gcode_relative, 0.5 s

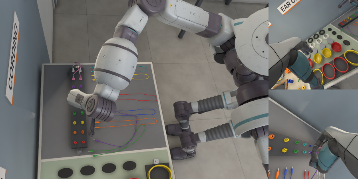R 792 -2 85, -25 -39 -89, 87 -50 -3, 0, tips 24 47 133, 28 68 136, 9 56 78. L 435 518 252, 0 0 -100, -100 0 0, 119, tips 21 14 152, 30 -130 154, 6 -130 154. Base. Camera 805 437 1068, -22 -44 -87, -98 11 19

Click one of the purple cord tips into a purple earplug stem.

T1 G91 G1 X32.3 Y-65.2 Z2.8 A-22.9 B10.5 C32.9 S0.0
